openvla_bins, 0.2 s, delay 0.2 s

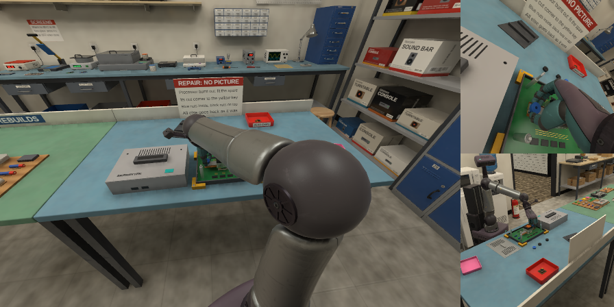R -94 29 679, 0 80 60, 10 -59 80, 17, tips 15 31 124, 24 63 125, 7 63 125, -10 43 56, -22 42 51. Base. Head -24 37. Camera 1342, 0 -80 -60

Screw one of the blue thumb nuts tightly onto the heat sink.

128 128 128 127 129 129 62 127 123 129 129 131 128 128 131 128 128 128 128 128 128 128 128 128 128 128 128
